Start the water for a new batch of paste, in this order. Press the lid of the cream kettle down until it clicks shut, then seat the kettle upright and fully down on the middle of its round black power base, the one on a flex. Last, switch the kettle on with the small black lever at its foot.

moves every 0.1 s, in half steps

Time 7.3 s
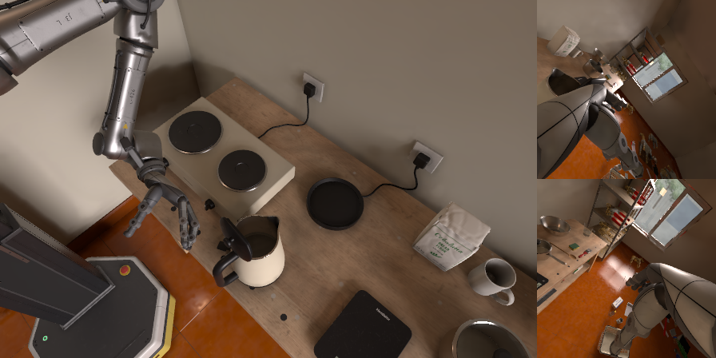C559 R443576206500600500572500431104t509490633i525612635m507613635r489613631e345542190 L439664313482508402402491517104t509510633i525388635m506387635r489387631e432588412

hold
hold
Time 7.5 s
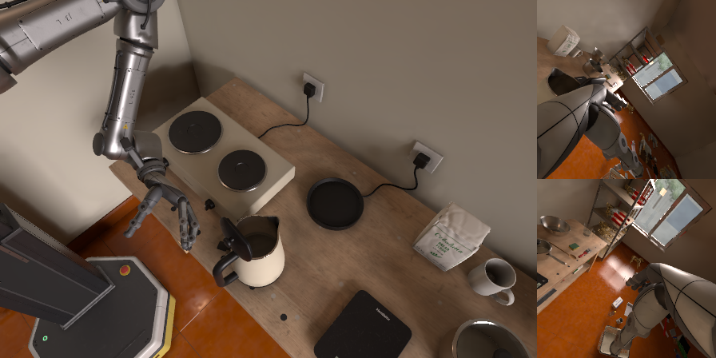C559 R443576206500600500572500431104t509490633i525612635m507613635r489613631e345541190 L439664313482508402402491517104t509510633i525388635m506387635r489387631e432588413

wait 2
L494496501
hold
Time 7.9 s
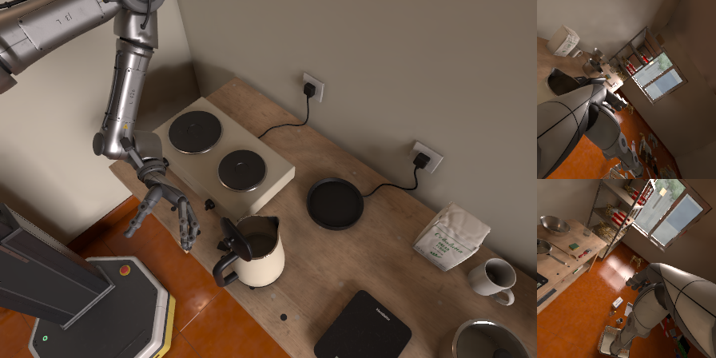C559 R443576206500600500572500431104t509490633i525612635m507613635r489613631e345541190 L439664313482508402402491517104t509510633i525388635m506387635r489387631e432588413

L494496501
hold
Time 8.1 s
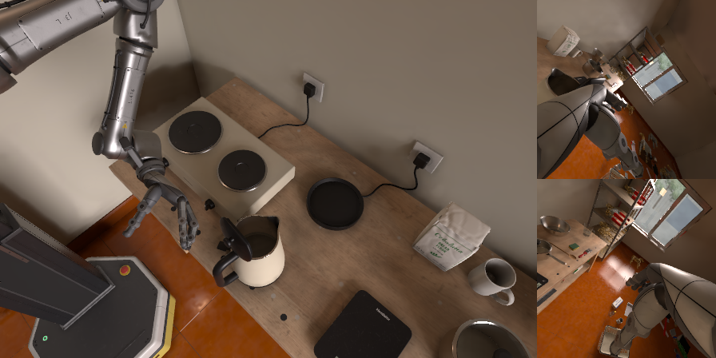C559 R443576206500600500572500431104t509490633i525612635m507613635r489613631e345541190 L439664313482508402402491517104t509510633i525388635m506387635r489387631e432588413

hold
L517504508
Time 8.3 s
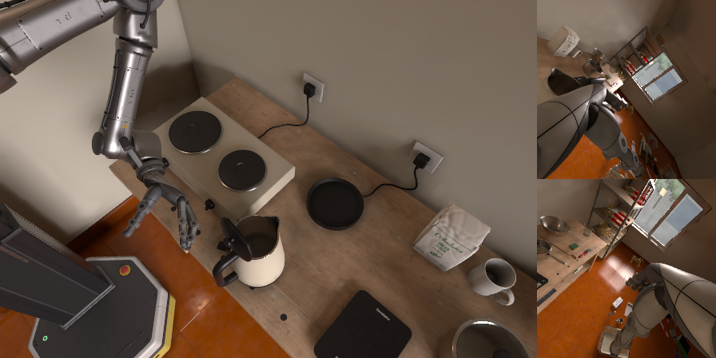C559 R443576206500600500572500431104t509490633i525612635m507613635r489613631e345541190 L439664314482508402402491517104t509510633i525388635m506387635r489387631e432588413

L537510517497498500500
L554514528
